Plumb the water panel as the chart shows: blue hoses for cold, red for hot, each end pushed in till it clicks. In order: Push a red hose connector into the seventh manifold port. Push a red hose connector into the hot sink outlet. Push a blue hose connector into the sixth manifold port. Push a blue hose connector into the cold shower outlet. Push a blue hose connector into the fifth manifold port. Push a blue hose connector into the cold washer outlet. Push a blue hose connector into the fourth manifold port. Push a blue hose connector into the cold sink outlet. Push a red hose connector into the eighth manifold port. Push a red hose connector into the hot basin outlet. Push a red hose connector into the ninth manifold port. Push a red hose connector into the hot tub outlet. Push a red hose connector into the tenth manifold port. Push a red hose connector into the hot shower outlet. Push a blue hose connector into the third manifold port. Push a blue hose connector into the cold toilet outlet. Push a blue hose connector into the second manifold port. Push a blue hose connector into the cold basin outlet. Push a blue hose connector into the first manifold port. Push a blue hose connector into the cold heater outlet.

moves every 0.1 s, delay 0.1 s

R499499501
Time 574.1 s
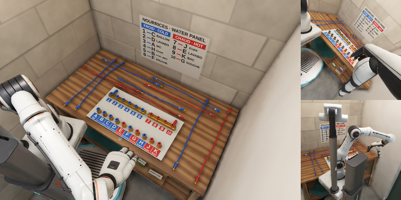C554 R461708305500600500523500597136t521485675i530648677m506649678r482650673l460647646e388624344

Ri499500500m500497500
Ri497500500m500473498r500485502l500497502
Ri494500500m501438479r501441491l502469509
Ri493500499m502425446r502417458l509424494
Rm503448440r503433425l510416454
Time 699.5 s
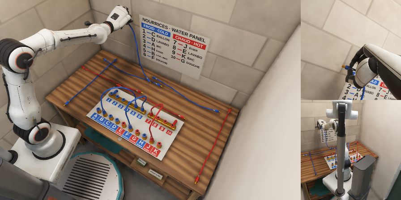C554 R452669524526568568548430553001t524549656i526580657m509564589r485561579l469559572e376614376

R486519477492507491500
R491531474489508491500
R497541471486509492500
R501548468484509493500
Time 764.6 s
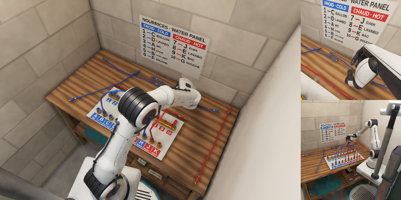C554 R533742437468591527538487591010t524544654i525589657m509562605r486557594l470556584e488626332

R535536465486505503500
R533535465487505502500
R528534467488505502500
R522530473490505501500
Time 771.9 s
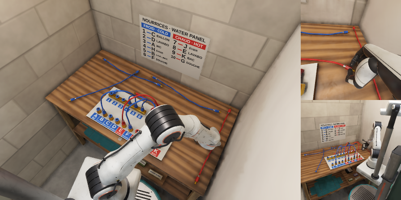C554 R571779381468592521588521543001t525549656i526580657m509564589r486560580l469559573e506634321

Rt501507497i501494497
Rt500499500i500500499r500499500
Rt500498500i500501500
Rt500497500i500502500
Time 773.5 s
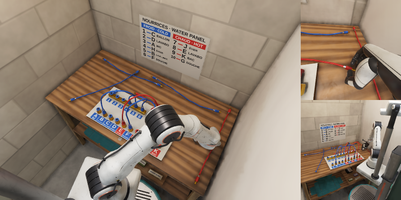C554 R571779381468593521588521544010t524544655i525589657m508562605r486557594l469556584e506634321

R499483500
R499484499
R499490499
hold
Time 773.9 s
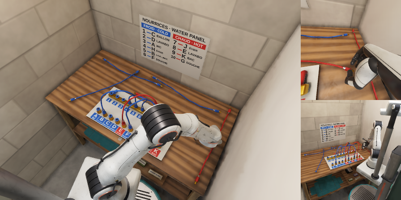C554 R571773381468593521588520543010t524544655i525589657m508562605r486557594l469556584e503630320

hold
R499499500
hold
R497498502500496499500
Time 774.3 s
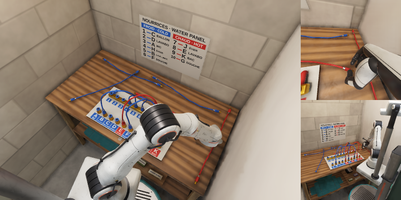C554 R571772381468593521588521544010t524544655i525589657m508562605r486557594l469556584e502630319

R494497504499491499500
R492496507497484498500
R490495510496478497500
R489494511495472497500
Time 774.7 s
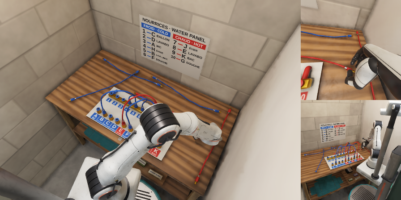C554 R569771382467594514581520555010t524544655i525589657m508562605r486557594l469556584e502630320

R488495511495468497500
R490496510495466497500
R492498509495466497500
R494498508495465498500
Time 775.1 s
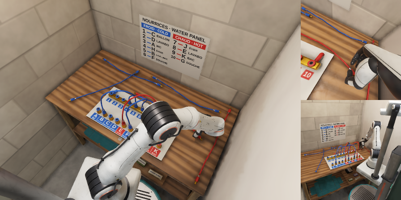C554 R565770386471595492549522584010t524544655i525589657m508562605r486557594l469556584e504633324

R495499506496465500500
R497499505497465501500
R497500504497467502500
R497500503496467503500
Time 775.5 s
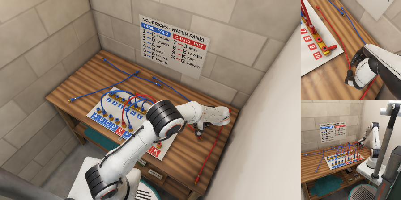C554 R563769388484595473499527596010t524544655i525589657m508562605r486557594l469556584e508639330

R497499503496466503500
R496499503496466504500
R496499503495466505500
R496499503495466505500
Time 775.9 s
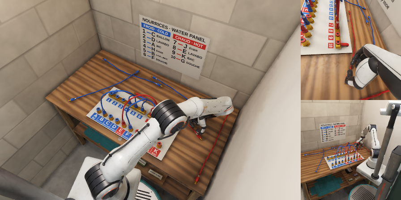C554 R563769389498593462451532581010t524544655i525589657m508562605r486557594l469556584e512649337

R495498503494467506500
R495499502494467506500
R496500503494467506500
R497500503493467506500
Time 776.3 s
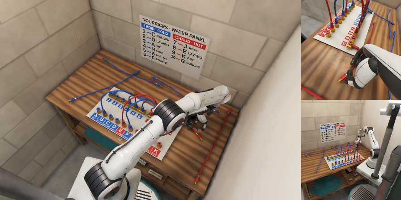C554 R563769390512590458415531543010t524544655i525589657m508562605r486557594l469556584e513660346

R497500504493466506500
R497500504493466507500
R498499504493467508500
R499501502493471508500
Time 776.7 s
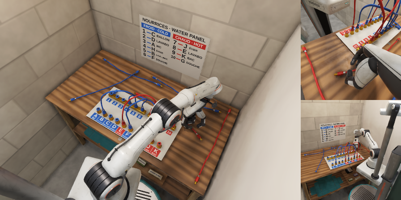C554 R563768392525588460403524492010t524544655i525589657m508562605r486557594l469556584e510671356

R500503499493474508500
R502506496495481506500
R502506495497488503500
R502506494498494501500
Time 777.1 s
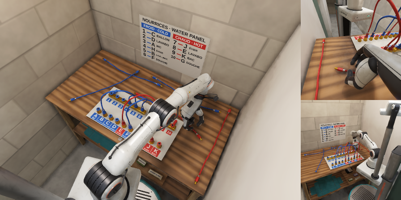C554 R564770392530588464412511454010t524544655i525589657m508562605r486557594l469556584e508679361

R501504495
hold
R499500499500500500500
R499499499
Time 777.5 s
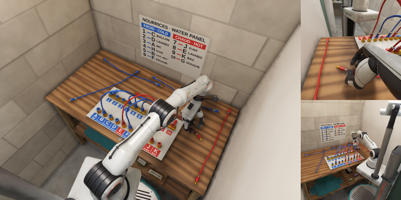C554 R565772391531588464414509449010t524544655i525589657m508562605r486557594l469556584e508680361

R499499499
R500499499
R501501497
R502504494
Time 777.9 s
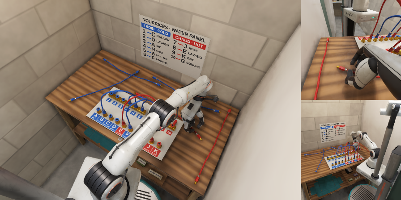C554 R565772391531588464414509449010t524544655i525589657m508562605r486557594l469556584e508680361

R504508490499500500500
R506511487
R507512487
R505511490500499499500
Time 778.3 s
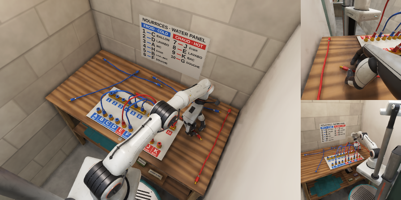C554 R568776386531588463414508449010t524544655i525589657m508562605r486557594l469556584e509682360

R502508494
R500505497
hold
hold
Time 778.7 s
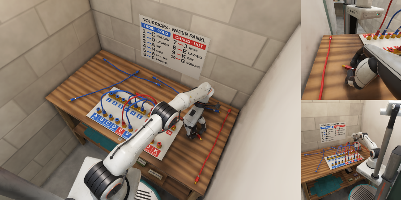C554 R569780384532587463415509448010t524544655i525589657m508562605r486557594l469556584e510683360

hold
R500499499501500501500t500505500i500494499
R501500499
Ri500495500
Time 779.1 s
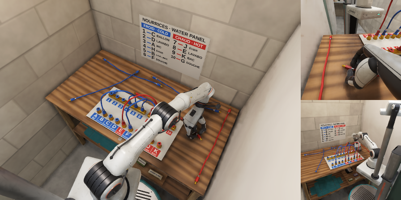C554 R569780384531588463415509448006t524547655i525586657m508562605r486557594l469556584e511683359

Rt500502500i501495500
Rt500502500i501495500
Rt500503500i501494500
Rt500502498i500496498
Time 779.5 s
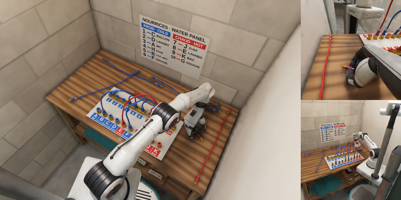C554 R569780384531588463415508448000t524550655i526581657m508562605r486557594l469556584e511683359

R499499499t502511494i502489493m500500497r500501497l501500498
Rt503520489i504481488m501500495r500500496l501501496
Rt503524488i504479487r500500496
Rt504525487i505478487m500500495r500500496l501501496
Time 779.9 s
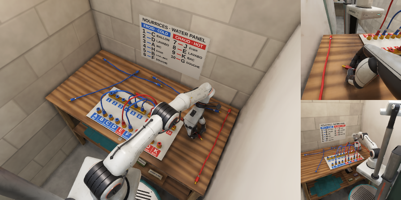C554 R569780384531588463415508448001t524549655i526580657m509562601r486557590l470556581e511683359

R499497499t503522489i504481489m500500496r500500496l501501497
R499495499t502518491i503484492m500500496r500501496l501501497
R499490499501501500500t502514493i502488494m500500496r500501496l500501497
R499482499503504499500t502512493i502489494m500500496r500501496l500501497
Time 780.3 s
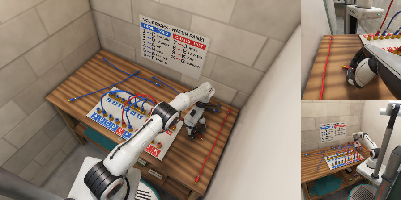C554 R569779384531588463415509448000t524549655i526580657m509562596r486558585l470558577e511682359

R499474499506508499500t502514493i502488493m500500496r499501496l500501497
R499468499511514498500t502516492i503486492m500501496r499501496l500501497
R498464498515519498500t503518491i504484491r499501497
R497460498518524498500t503521489i504482489m500502498r500502498
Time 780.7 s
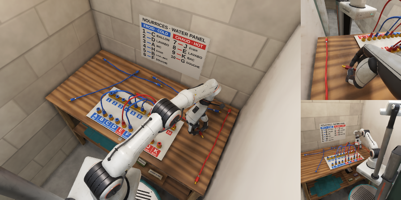C554 R569768384528591470408517464001t524550655i526580657m509562590r486559580l469559573e511670355

R494461499521526498500t503522488i502479487
R492462500523525499500t503524486i501477485r500502499
R488463501524522500500t504524486
R483467504524518501500
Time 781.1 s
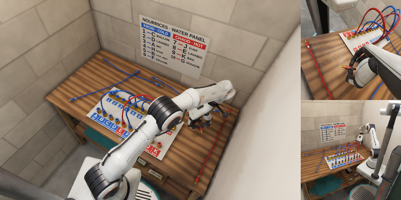C554 R566752386524597491403524506001t524550655i527581658m509564589r486561579l469559572e508646339

R477470507525513503500i504477485
R470475510526506505500
R465483512525497508500
R461492513524487510500
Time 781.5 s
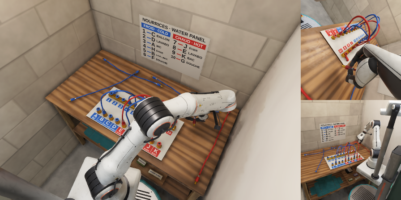C554 R555740391519595523405513528001t524550655i526581658m509564589r486561579l469559572e498629325

R461500513524480512500
R464507511522475512500
R469511510520472512500
R472514508519470511500
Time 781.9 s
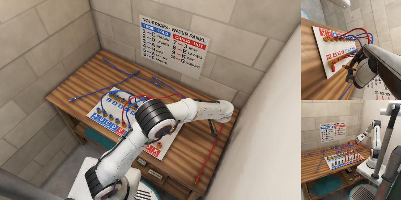C554 R538739397492583555400493497001t524550655i526581658m509564589r486561579l469559572e499629323

R475515506518470509500
R476515506519469508500
R479515505519471507500
R479517505518473506500
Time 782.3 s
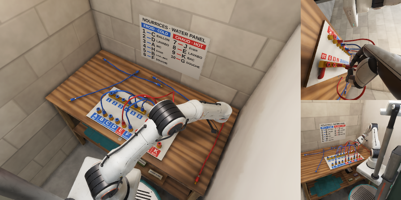C554 R525744401456563563413488451001t524550655i526581658m509564589r486561579l469559572e509642332

R482516506514478505500
R484515506510484503500
R488512505507490501500
R492508503
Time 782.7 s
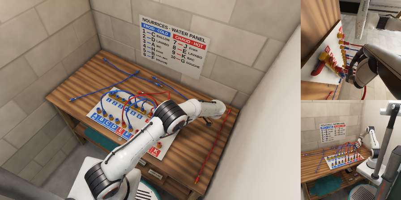C554 R517750403434548558432495427001t524550655i526581658m509564589r486561579l469559572e514655341

R496505501501499500500
hold
hold
hold
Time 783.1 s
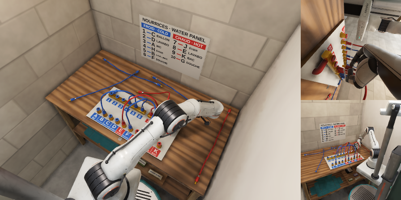C554 R516752403432546557434496425001t524550655i526580658m509564589r486561579l469559572e514658343

R500503499
R501506499501500500500
R501510499502500500500
R501512498503500500500
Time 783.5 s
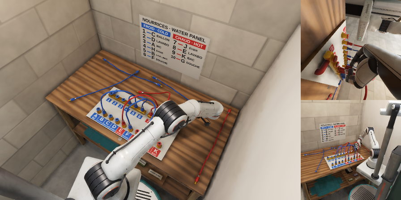C554 R516754403432546557434496425001t524550655i526580658m509564589r486561579l469559572e514659344

R500511498
R500509499
R500506499
R499503499
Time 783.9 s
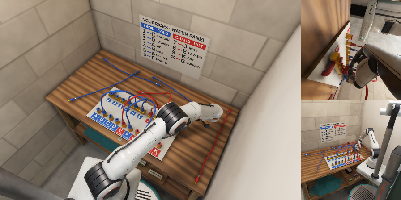C554 R517759403432544558435498424001t524550655i526581658m509564589r486561579l469559572e516662344

R499501499
hold
hold
R499503500499500500500
R500506500498500502500
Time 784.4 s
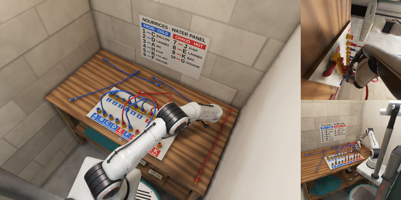C554 R517760403432544558434498425001t524550655i526580657m509564589r486561579l469559572e516663344

R500509500495501504500
R500509500494500505500
R499512499494500505500
R498514500496500504500
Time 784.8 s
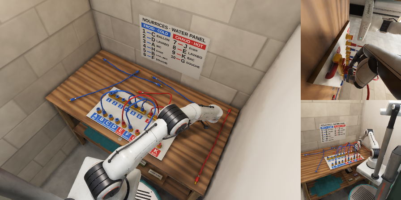C554 R517762403430545556435491425001t523550655i526581658m509564589r486561579l469559572e518668346

hold
R498506499500500500500t507523488
R498501499504500497500
R498496498506500495500
